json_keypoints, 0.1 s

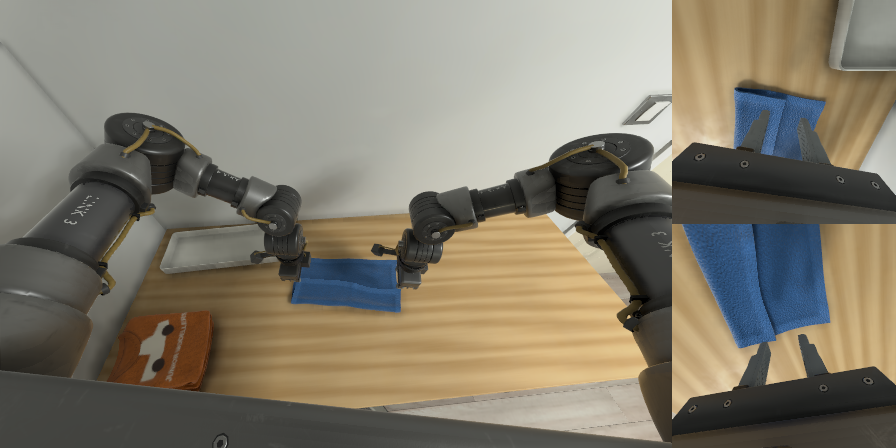R 471 -149 74, 16 0 -99, 99 0 16, 40. L 466 148 73, 16 0 -99, 99 0 16, 40. Base. Head 5 50. Camera 127 7 707, 64 5 -77, 9 -100 0
{"right": {"points": [452.0, -149.4, 192.7, 441.7, -149.4, 69.4, 500.8, -149.6, 79.0]}, "left": {"points": [446.6, 147.3, 191.8, 495.8, 147.6, 78.3, 436.5, 147.8, 68.5]}, "base": [0.0, 0.0, 0.000], "head": [0.086, 0.874]}

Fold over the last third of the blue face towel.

{"right": {"points": [487.6, -150.6, 187.7, 468.6, -150.2, 65.4, 528.3, -150.4, 70.8]}, "left": {"points": [480.2, 147.1, 186.9, 520.4, 146.7, 69.9, 460.5, 146.8, 64.8]}, "head": [0.087, 0.873]}
